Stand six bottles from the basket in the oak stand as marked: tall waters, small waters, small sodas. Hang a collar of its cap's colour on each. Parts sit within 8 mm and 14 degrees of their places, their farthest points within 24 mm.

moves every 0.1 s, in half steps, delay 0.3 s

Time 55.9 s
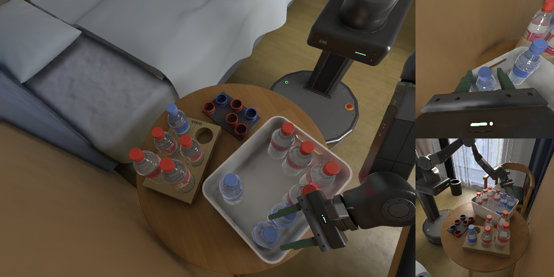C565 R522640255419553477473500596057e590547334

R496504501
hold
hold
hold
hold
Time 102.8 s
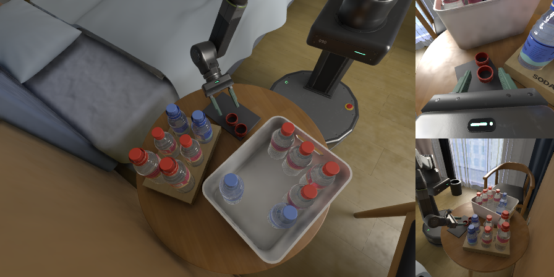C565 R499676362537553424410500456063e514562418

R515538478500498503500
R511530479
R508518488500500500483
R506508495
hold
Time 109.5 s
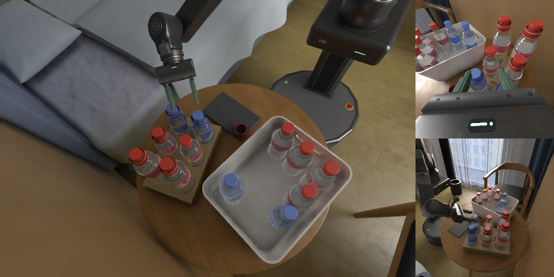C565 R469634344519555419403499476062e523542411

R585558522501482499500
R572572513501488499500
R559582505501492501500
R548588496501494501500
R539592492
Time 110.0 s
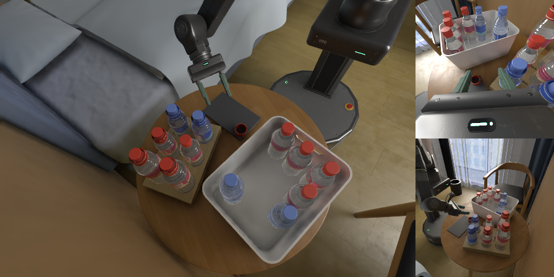C565 R494644353534557425409500458062e525538413

R527582488
R517566489
R509546492
R506528495
R503512497
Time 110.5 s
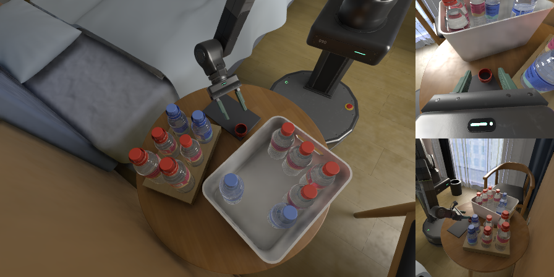C565 R506670351537557427411500454062e518555408

hold
hold
R506506495
R510518488
R512530481
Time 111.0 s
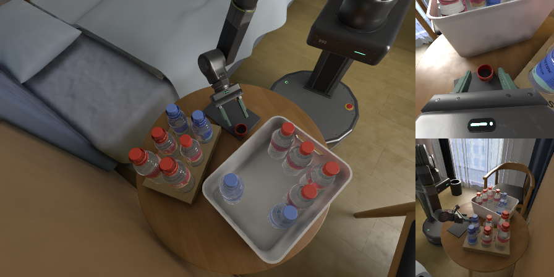C565 R507676350537557427411500454062e517558407

R515536478
R512530481
R509520489500500500484
R504508496
R503502497
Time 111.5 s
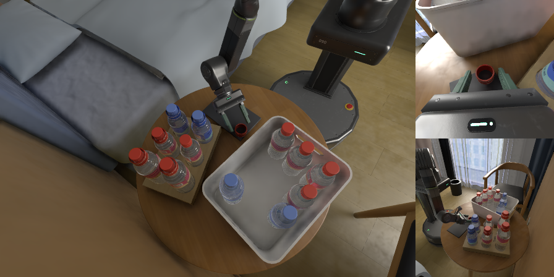C565 R509682346537557427411500454062e516563403

hold
hold
R501498501
hold
hold
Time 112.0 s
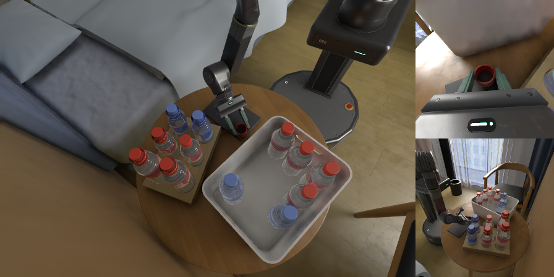C565 R510685345537557427411500454047e516566401

hold
R503488500
R503476500
R500458500
R499440499
R497420497
R492406494
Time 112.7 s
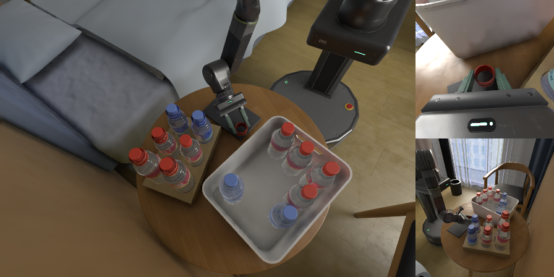C565 R510680345537557427411500454047e517561402

R485400490500502500500
R479400486500504500500
R471402480500508500500
R461406473499510499500
R449416465499514499500
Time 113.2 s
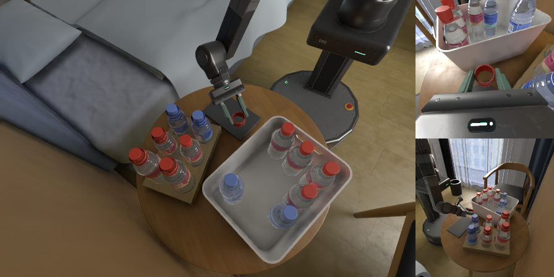C565 R506658343536558427410500456047e523546403

R439428461500520500500
R430442453499524501500
R421454447499526501500
R417470446500524500500
R417484446500522500500
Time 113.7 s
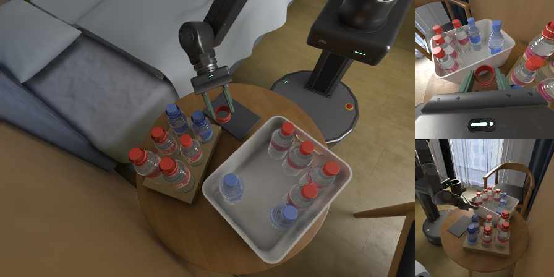C565 R492635334526558422405500469047e531533403

R425494452499516501500
R439500461499512501500
R460504474
R478506485
R492504494
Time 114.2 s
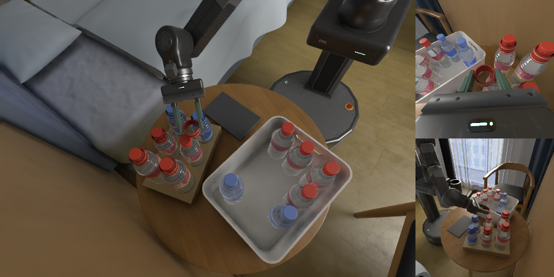C565 R470630319511557419401500487047e529538397

R499500499500502500500
R503498500
hold
R503500500
R504506502500500503500
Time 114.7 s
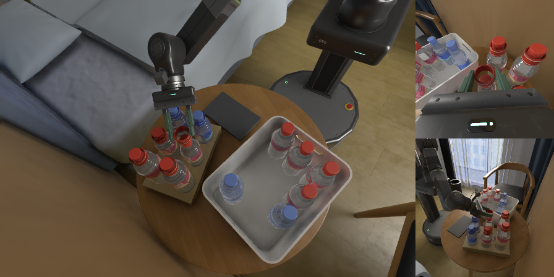C565 R465631316509557418401500489047e527543395

R504514502
R503520500
R503522500
R503524500
R503524500
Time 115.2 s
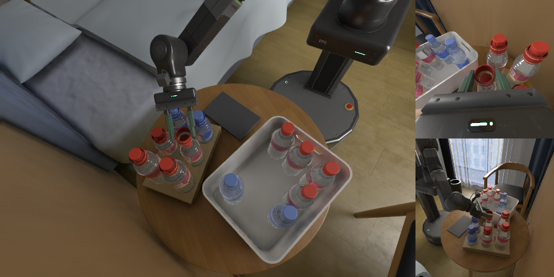C565 R466633316508557418401499489047e527544395

R503530500
R501534501
R501528501
R501516501500500500515
R503506500
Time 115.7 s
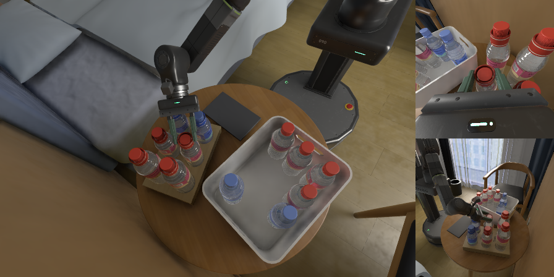C565 R466642316508557418401499489047e524550393

hold
hold
hold
hold
hold
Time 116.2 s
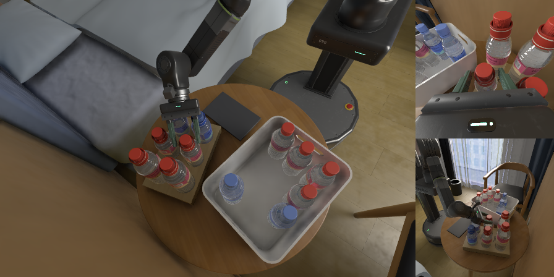C565 R466645316509557418401500489062e523552393

hold
R501490507
R501478516
R499462528
R498450540
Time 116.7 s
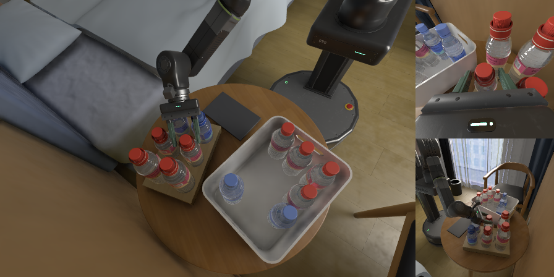C565 R466645317509557418401500489062e523551393

R498438554
R498430562
R496430566
R496434564
R496444555
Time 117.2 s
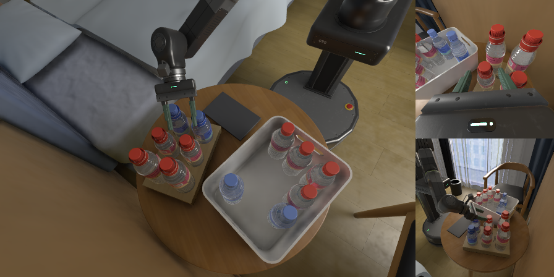C565 R464632327508557418401499490062e525543400

R498456545
R499470531
R501480518
R501490510
hold
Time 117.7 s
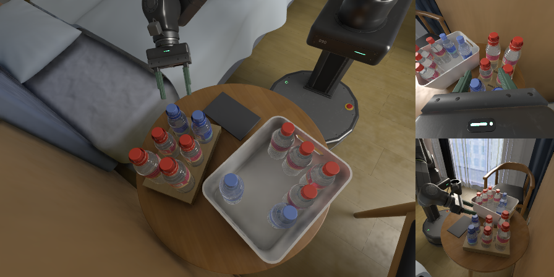C565 R463617342508557418401499490062e530532411

hold
hold
hold
hold
hold
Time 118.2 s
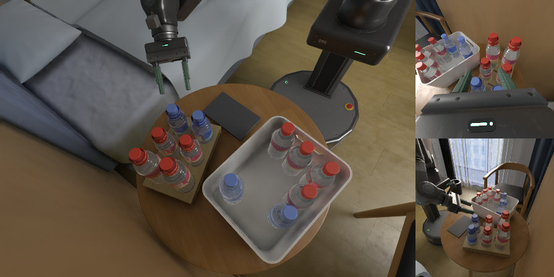C565 R463616344508557418401500489062e530531412

hold
hold
hold
hold
hold
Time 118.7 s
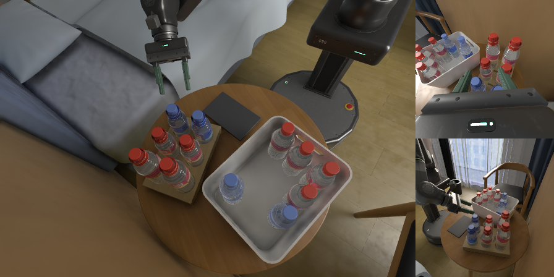C565 R463616344508557418401500489062e530531412

done
